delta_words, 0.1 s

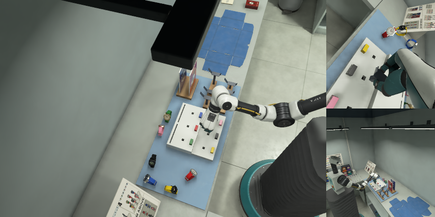R 151 1286 602, -10 99 13, -39 8 -92, 3, tips 15 33 124, 16 56 125, 7 45 63, -10 43 56, -22 42 51. Base. Camera 1397, -6 87 49, 100 7 0

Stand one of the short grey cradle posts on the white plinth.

R left 1 down 1 close 3t501510497i501490497m500500500r500499500l500500500 B497501501
